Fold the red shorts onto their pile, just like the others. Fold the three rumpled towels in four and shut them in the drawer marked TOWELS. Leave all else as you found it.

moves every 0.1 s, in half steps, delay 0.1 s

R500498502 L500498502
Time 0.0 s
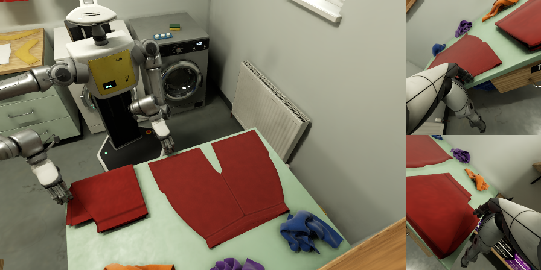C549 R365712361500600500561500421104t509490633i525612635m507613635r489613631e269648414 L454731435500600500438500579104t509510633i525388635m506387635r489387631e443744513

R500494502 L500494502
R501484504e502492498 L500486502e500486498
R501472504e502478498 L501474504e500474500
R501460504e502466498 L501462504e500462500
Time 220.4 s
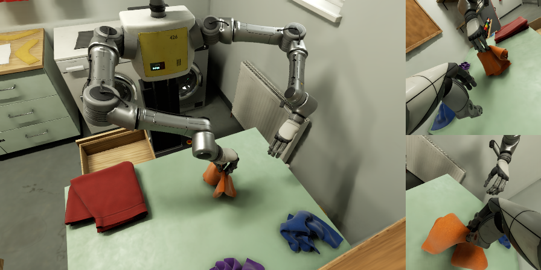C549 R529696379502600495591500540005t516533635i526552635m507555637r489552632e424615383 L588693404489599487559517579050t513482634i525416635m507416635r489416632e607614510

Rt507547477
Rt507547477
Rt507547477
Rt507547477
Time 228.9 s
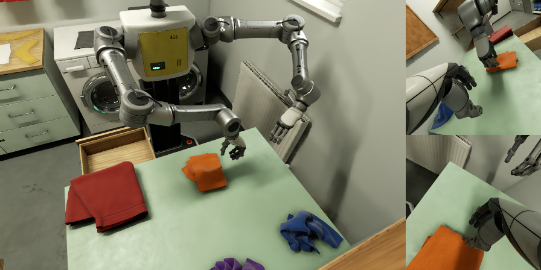C549 R536708407466594492592535517030t515527634i525574635m506574636r489575631e445626391 L592688420488598487566517573050t513482634i525416635m507416635r489416632e607610523

R469492508501522473500
R463494509499522476500
R455496509497522476500
R451496510497524476500
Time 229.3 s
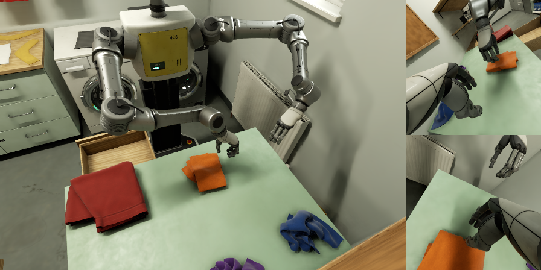C549 R531705409486599497599514502030t515527634i525574635m506574636r489575631e430631386 L592688420488598487566517573050t513482634i525416635m507416635r489416632e607610523

R445496509497524476500
R441498510495524476500
R439498510495524476500
R439500512495524476500
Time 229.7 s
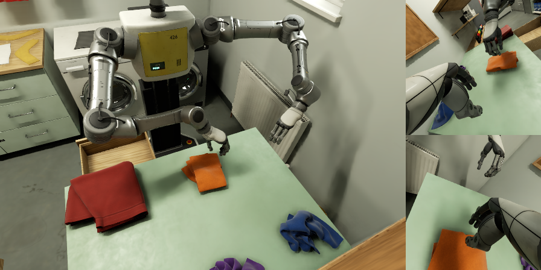C549 R522704410502600495599497485030t515527634i525574635m506574636r489575631e412644386 L592688420488598487566517573050t513482634i525416635m507416635r489416632e607610523

R437500512495524476500
R438500514497524474500e417570537
R440502514497524474500
R440504516495524476500
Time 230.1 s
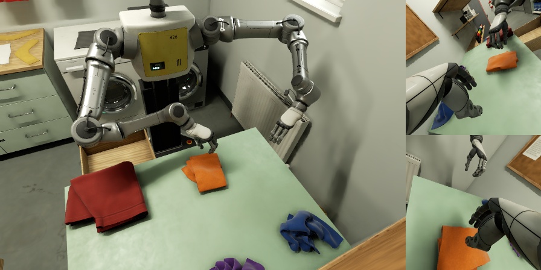C549 R510703412519598490592479468030t515527634i525574635m506574636r489575631e395659392 L592688420488598487566517573050t513482634i525416635m507416635r489416632e607610523

R445506519491522477500
R447510521488522478500
R449518522486522478500
R448526525486522478500e444566578
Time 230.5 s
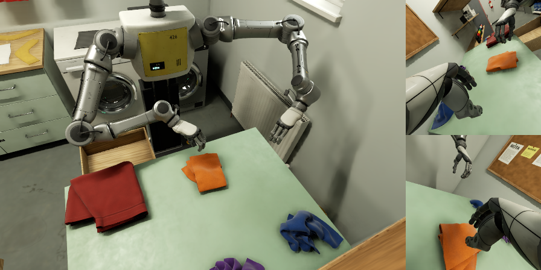C549 R500703415533592481581462456030t515527634i525574635m506574636r489575631e380674404 L592688420488598487566517573050t513482634i525416635m507416635r489416632e607610523

R449536528486522478500e445562584
R449544530484522479500e448558590
R453546530484522481500e454550587
R459544528486518482500
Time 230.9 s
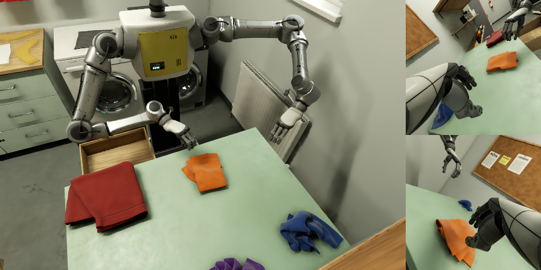C549 R490709420543584465566445449030t515527634i525574635m506574636r489575631e369687421 L592688420488598487566517573050t513482634i525416635m507416635r489416632e607610523

R466538525489514484500
R473528520492510489500
R484516511495506495500
hold
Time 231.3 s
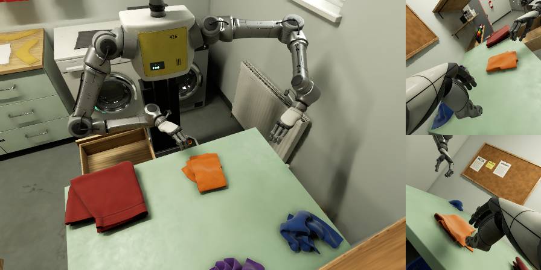C549 R483716424547575454554434448030t515527634i525574635m506574636r489575631e362693434 L592688420488598487566517573050t513482634i525416635m507416635r489416632e607610523

hold
hold
R500502500500502500500
R504506497
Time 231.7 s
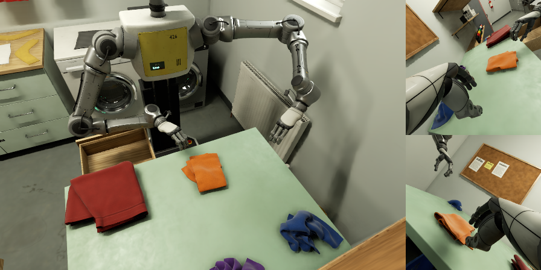C549 R483717424547574452553433447030t515527634i525574635m506574636r489575631e362694435 L592689420488598487566517573050t513482634i525416635m507416635r489416632e607610523

R507512496500504498500
R509514494497506496500
R511516494498506498500
R513518491498506498500
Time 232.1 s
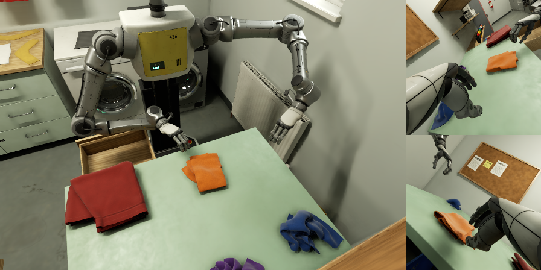C549 R485720423546573450550432446030t515527634i525574635m506574636r489575631e364696437 L592688420488598487566517573050t513482634i525416635m507416635r489416632e607610523

R513518491498506498500
R513518491498508498500e525512503
R513518493498508498500
R515518493497506496500
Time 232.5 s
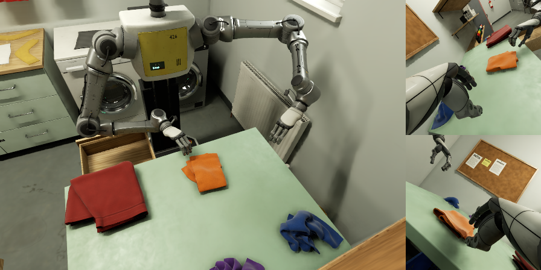C549 R488724421544572447547431445030t515527634i525574635m506574636r489575631e368698438 L592688420488598487566517573050t513482634i525416635m507416635r489416632e607610523

R513518491500506498500
R512516489500504498500
R512514487
R511512486
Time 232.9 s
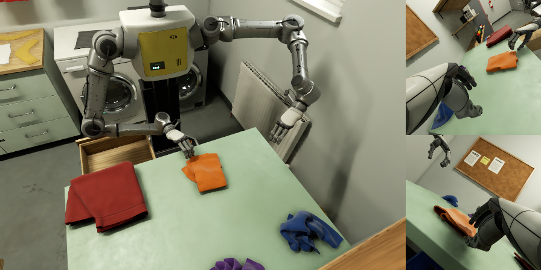C549 R491728419543571445544429444030t515527634i525574635m506574636r489575631e373701440 L592688420488598487566517573050t513482634i525416635m507416635r489416632e607610523

R511506484
R511500484
R509500486
R506500491
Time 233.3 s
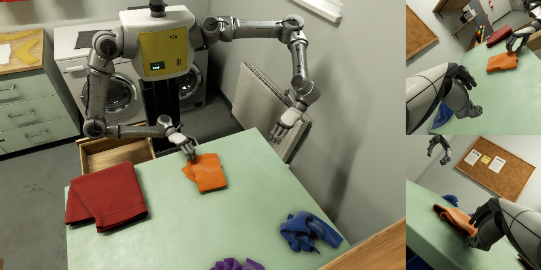C549 R494729415544571445544429444030t515528634i525574635m506574636r489575631e375701438 L592688420488598487566517573050t513482634i525416635m507416635r489416632e607610523

R501498496
hold
hold
R498496500
R498494500
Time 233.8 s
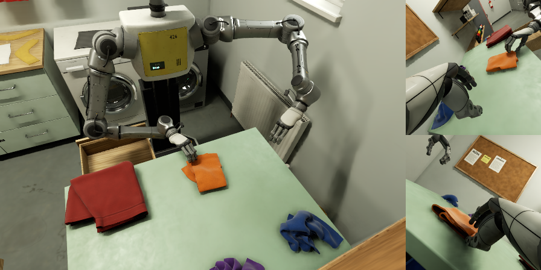C549 R494729414544571445544430444030t515528634i525574635m506574636r489575631e376701438 L592688420488598487566517573050t513482634i525416635m507416635r489416632e607610523

R498490500e504498491
R500488498
R501488496
R501490496
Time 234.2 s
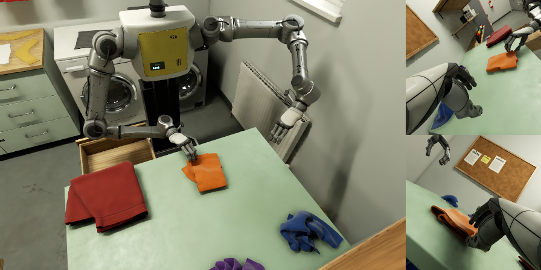C549 R495728414544571445544430444030t515528634i525574635m506574636r489575631e376700437 L592688420488598487566517573050t513482634i525416635m507416635r489416632e607610523

R501492496
R503494493
R503496493
R503496495
